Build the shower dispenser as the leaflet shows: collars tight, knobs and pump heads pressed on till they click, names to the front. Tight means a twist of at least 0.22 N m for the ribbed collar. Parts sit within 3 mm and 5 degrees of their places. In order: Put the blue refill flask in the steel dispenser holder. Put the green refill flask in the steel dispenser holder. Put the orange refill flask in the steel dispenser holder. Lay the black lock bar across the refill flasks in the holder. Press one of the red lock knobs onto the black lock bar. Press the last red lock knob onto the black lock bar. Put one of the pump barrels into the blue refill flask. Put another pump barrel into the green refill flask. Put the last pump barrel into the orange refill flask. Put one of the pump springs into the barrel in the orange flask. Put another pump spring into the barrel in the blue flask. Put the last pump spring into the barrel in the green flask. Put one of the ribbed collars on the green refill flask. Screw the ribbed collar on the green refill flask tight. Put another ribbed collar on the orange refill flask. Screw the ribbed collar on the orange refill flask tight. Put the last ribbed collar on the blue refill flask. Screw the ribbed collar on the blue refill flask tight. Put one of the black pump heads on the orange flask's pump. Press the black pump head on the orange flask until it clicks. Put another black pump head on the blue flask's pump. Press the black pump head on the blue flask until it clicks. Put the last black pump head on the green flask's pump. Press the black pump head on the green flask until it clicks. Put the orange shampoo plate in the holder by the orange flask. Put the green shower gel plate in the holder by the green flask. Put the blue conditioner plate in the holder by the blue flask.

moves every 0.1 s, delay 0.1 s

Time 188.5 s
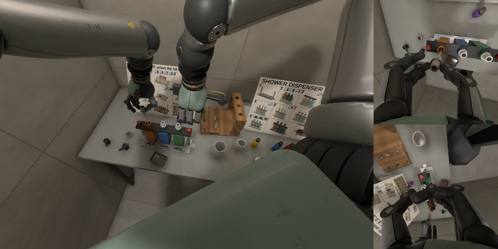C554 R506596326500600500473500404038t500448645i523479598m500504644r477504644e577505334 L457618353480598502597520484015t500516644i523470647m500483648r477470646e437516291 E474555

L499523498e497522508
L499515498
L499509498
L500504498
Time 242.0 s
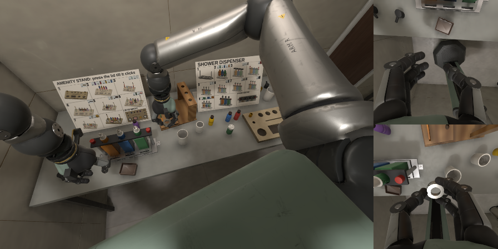C554 R474631349500600500590500543031t500475644i523508647m500523646r477505646e540528346 L427621289500600500597500522030t500525645i523470647m500478647r477470646e375519248 E474555

R460483492500468500500
R459485492500468500500
R459487492500467501500
R462493493500469501500
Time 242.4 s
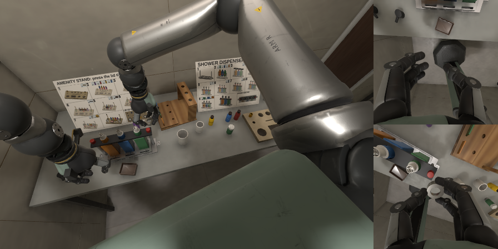C554 R456624346500600500559500581031t500475644i523508647m500523646r477504646e522523340 L427621289500600500597500522030t500525645i523470647m500478647r477470646e375519248 E474555

R466499494500472501500
R479506495500482500500
R491511497501492500500
R499510499501497501500t500512496i500490495m500492497r500499499
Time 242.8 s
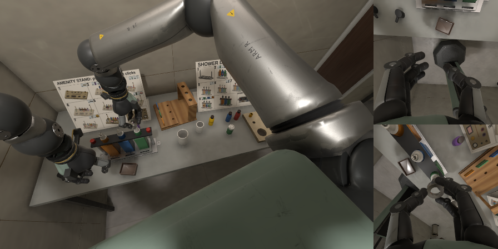C554 R443625344500600500528500596031t500475644i523508647m500523646r477504646e512524335 L428621289500600500597500522030t500525645i523470647m500478647r477470646e375519248 E474555

R501505500500499501500t500509497i500491496m500494498r500501500
hold
hold
hold
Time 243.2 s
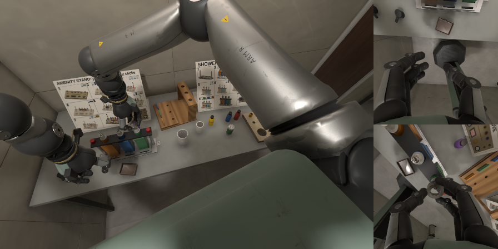C554 R442627344500600500527500596031t500474644i523508647m500523646r477505646e511525335 L428621289500600500597500522030t500525645i523470647m500478647r477470646e375519248 E474555

hold
R502499499500499500500
R503500499
R503500500500500500500
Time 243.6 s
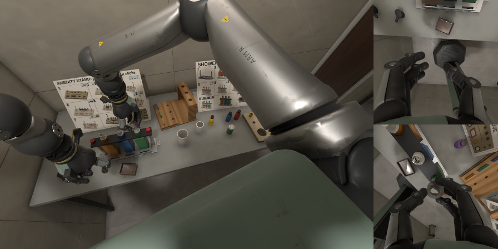C554 R443627344500600500526500597031t500474644i523508647m500523646r477505646e511525335 L428621289500600500597500522030t500525645i523470647m500478647r477470646e375519248 E474555

R503499500
hold
hold
R502498499503500501500
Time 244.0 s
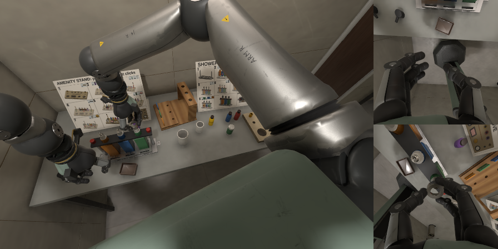C554 R443627344500600500526500596031t500474644i523508647m500523646r477505646e512525335 L428621289500600500597500522030t500525645i523470647m500478647r477470646e375519248 E474555

R504498499504500501500
R504504500498500502500
R503510503491500503500
R503512504487500504500
